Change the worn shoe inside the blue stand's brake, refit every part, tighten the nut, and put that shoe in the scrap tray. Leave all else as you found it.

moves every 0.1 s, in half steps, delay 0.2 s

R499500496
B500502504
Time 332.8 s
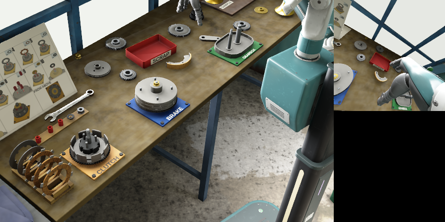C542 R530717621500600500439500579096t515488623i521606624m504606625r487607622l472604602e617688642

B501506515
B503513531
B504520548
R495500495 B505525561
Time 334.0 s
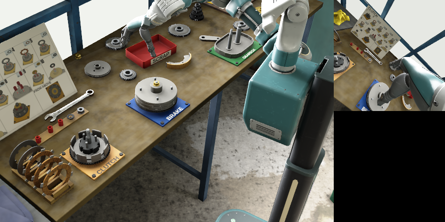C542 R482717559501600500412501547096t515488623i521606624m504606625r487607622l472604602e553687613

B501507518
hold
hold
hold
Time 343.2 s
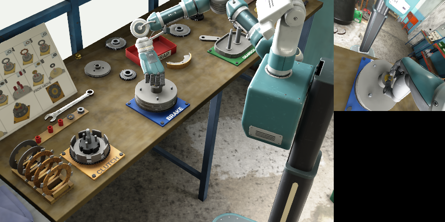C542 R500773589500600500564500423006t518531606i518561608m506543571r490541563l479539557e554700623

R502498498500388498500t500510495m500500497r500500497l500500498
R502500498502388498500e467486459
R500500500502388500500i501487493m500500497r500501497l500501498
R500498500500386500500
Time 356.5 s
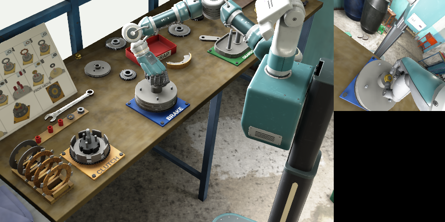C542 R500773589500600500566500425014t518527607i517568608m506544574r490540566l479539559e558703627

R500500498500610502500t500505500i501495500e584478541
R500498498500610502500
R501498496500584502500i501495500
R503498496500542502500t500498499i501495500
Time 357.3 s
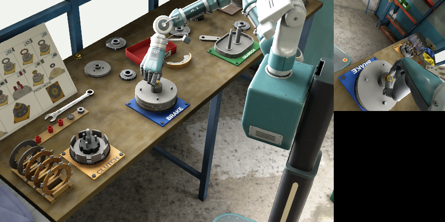C542 R500773589500600500468500405009t517528606i518560608m506544574r490540566l479539559e577697636

R503498496500470500500t501511495i502491495l501500497
R503498496500428500500t501510496i502490495m500500497r500500497
R503500494500396500500t501511495i503488494m500500497r500500497l501501498
R503500494500384500500i502487494m500500497l500500498
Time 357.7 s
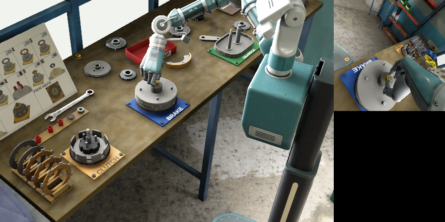C542 R500773590500600500482500402007t518531606i518561607m507544572r490540563l479539557e573700635

R505500497500382498500m500500497r500500497l500500498
R505500497500382498500m500500497r500500497l500500498e415508443
R502500498500382498500
R502500498502382500500m500500497r499501498l500501498
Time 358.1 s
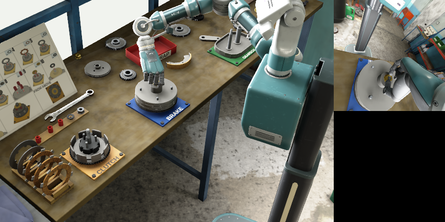C542 R500772589500600500558500418006t519531607i518560608m507544568r491540560l479540554e556704626

R502500498502382500500
R502500500502382500500
R500500500500382498500t499511494m500501498r500501498l500501499e473470460
R500500500502382500500e484452464
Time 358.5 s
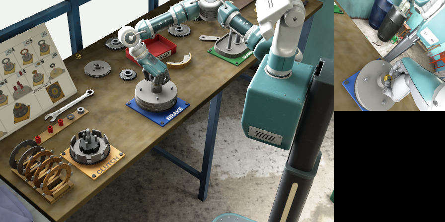C542 R501772589500600500599500486006t519531607i518561608m507544565r490541558l479541552e547703617

R500500502502382500500
R500500502502382500500
R498500502500382500500e521470508
R498498500500382500500
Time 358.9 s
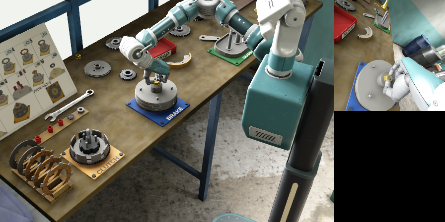C542 R501772590500600500578500562007t518531607i518561608m507545563r490542556l478542551e546695613

R498500500500382500500
R498500500500382500500
R498500500500382500500
R496500499500382500500
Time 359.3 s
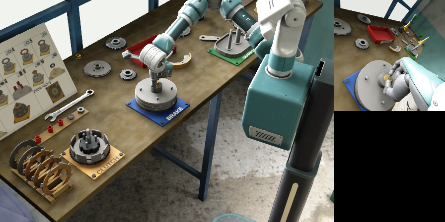C542 R501772590500600500508500600006t517531607i518561609m507545563r490542556l478542551e554689618

R496500499500384500500
R498500498500384500500
R498500498500384500500
R498500498500386500500
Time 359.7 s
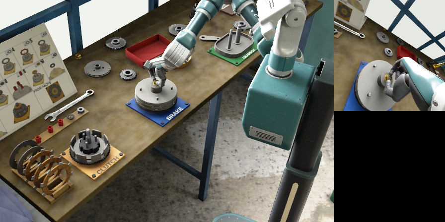C542 R501772590501600500433500574007t517531607i518561609m507545563r490542556l478542551e570690630

R498500498500396500500e581514534
R498500498500412500500
R500500498498426500500
R500500498498436500500t500509496i502489494r500501500
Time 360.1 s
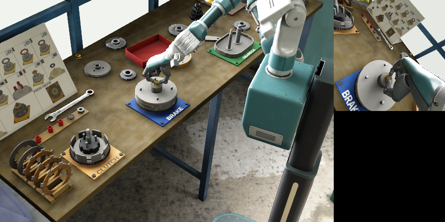C542 R501772590501600501400500507007t518531607i518561608m507545563r490542556l478542551e586693637

R500500498500460502500t500503498i501496498
Rt500499500i500501500r500499500
Rr500499500
Rt500498500i500502500
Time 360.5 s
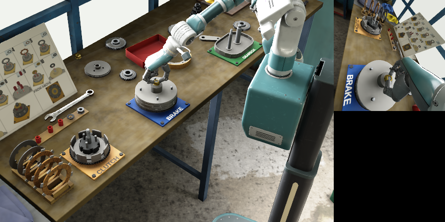C542 R500772590500600500404500471007t518531607i518561609m507545563r490542556l478542551e589693638

Rt500497500i500502500
Rt499494500i499506500m500500501r500500501l500500501
Rm500499505r500499504
Rt499499499i499504499m500498507l501498505
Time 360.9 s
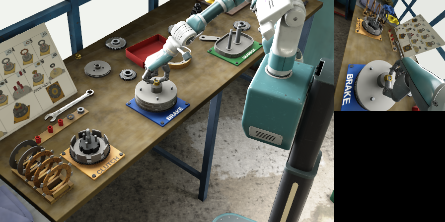C542 R500772590500600500404500471012t518527607i518564609m507545563r490541556l478542551e589693638

R501500496500514500500i500501499m500499507r500499507l500499503e501516506
R501500496500540498500m500500506l501497504e498534512
R502500498500562500500t500501500r500500504l501498503e491550513
R500498498500578500500m500500503r500500502e475544505
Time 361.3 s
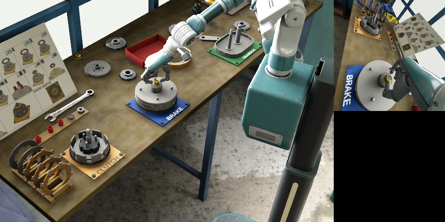C542 R500772590501600500402501482015t517526606i517568608m507543571r490540563l478540556e589696639

R500498498500594502500r500500502l500500502
R501498496500606500500
R501498494502610500500
R501498496502610500500l500501501e400484450
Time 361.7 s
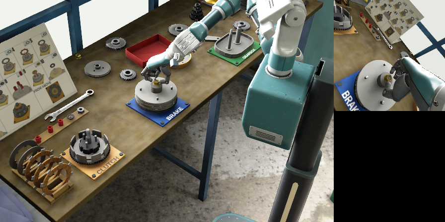C542 R501772591500600499410501543014t517526606i517568608m507543574r490540566l479538559e580701638

R501500496502610500500e401480442
R503500496500612498500e410484440
R503500494500612498500
R503500494500610498500e430486440
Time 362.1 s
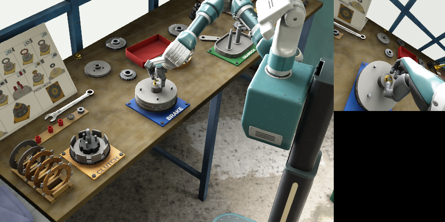C542 R501772590499600499464500593014t517527606i517568608m507543574r490540566l479539559e561698627

R503500496500610498500e441468436
R503496496500610498500
R503498496500610500500
R503500496500610500500
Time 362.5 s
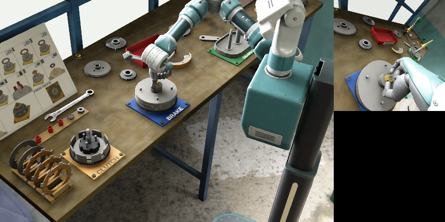C542 R501772590500600500539500592014t517527606i517568608m507543574r490540566l479539559e549695616

R500500498500610500500
R499500496500610500500
R501500496500610500500
R501500496500610500500
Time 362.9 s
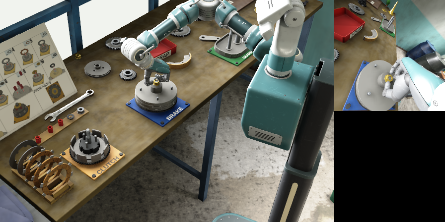C542 R501772590500600500592500538014t517527606i517568608m507543574r490540566l479539559e545701615

R501500496500610500500
R501500496502610500500e530508532
R500500498502608500500
R500498498500608502500
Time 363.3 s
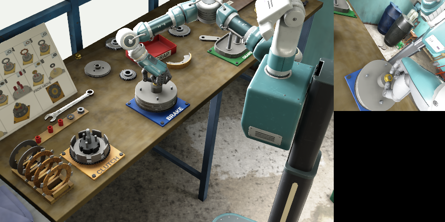C542 R501772589500600500593500463014t517527606i517568608m507543574r490540566l479539559e549705620

R500500498500610502500
R500498498500610502500
R500498498500610502500e579486546
R503498496500610502500t500505500i500495500
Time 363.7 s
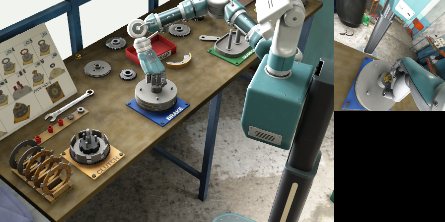C542 R500772589500600500542500409014t517527606i517568608m507543574r490540566l479539559e562705630

R503500496502610502500
R503500496500588502500i500495500
R501498496500546502500t500497500i500495500
Ri500495500
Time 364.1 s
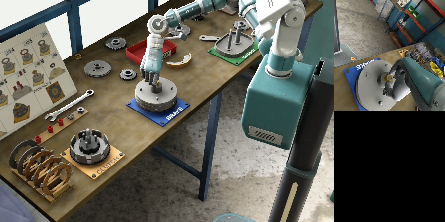C542 R500772590500600500471500404008t517530607i518563608m507543574r490540566l479539559e578700637

R499500496502496500500i501495500
R500500498502494500500t500502499i500498499
R502500498500494500500t501507498i501496497m500500498r500500498l500500498
R502498498500474500500t501512496i501492495m500500497r500500497l501500497
